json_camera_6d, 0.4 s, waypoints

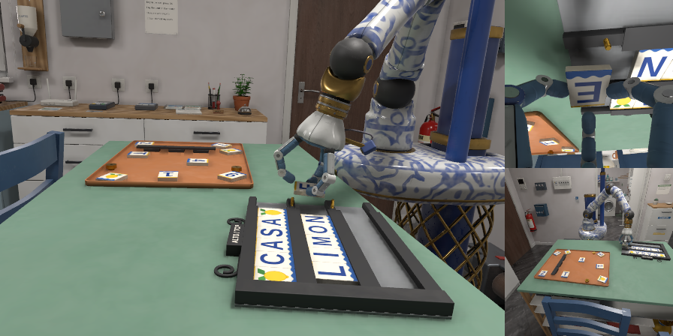R 94 38 751, -32 92 25, -56 3 -83, 43, tips 0 -33 134, 27 16 133, -21 12 130. Base. Camera 259, 4 -97 -24
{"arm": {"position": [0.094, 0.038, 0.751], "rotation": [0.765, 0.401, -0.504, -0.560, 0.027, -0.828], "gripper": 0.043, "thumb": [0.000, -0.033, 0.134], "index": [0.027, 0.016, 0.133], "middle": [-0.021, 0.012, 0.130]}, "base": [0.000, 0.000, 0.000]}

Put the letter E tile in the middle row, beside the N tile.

{"arm": {"position": [0.098, 0.042, 0.746], "rotation": [0.797, 0.406, -0.447, -0.506, 0.045, -0.861], "gripper": 0.028, "thumb": [0.000, -0.028, 0.132], "index": [0.022, 0.009, 0.130], "middle": [-0.022, 0.012, 0.130]}, "base": [0.000, 0.000, 0.000]}
